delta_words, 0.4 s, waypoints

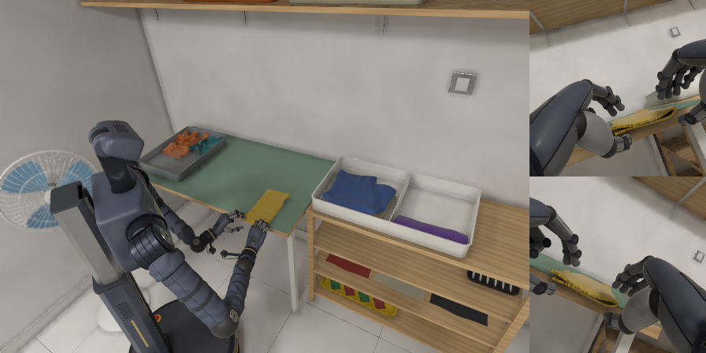R -128 1104 1072, 23 50 83, 28 -86 44, 37, tips 15 21 125, 21 73 125, 4 73 125, -13 73 122, -28 75 109. L -210 1102 1123, 82 41 40, -25 88 -40, 38, tips 15 -21 124, 24 -73 125, 6 -73 125, -10 -40 66, -22 -39 60. Base. Camera 1880, -6 60 80, 100 9 0

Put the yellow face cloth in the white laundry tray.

R right 24 down 4 away 35 open 1t499500500m500500500l500500500 L right 22 down 6 away 34 cw 1 open 1t500500500i500500500m500499500r500500500l501500499 B500500500
